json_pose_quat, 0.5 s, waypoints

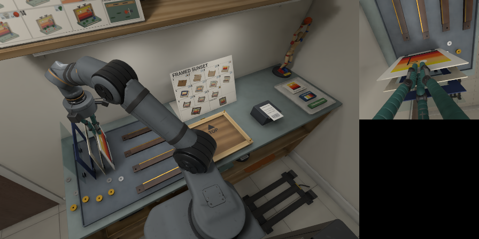R 578 273 198, 0 0 -100, -86 -51 0, 9. Base. Head -26 50. Camera 9 136 825, 58 -28 -77, -43 -90 0
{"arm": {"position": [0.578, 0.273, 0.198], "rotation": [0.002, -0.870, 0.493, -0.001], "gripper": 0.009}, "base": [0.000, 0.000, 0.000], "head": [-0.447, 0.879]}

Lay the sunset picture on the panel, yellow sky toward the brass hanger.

{"arm": {"position": [0.552, 0.272, 0.218], "gripper": 0.000}, "head": [-0.445, 0.879]}
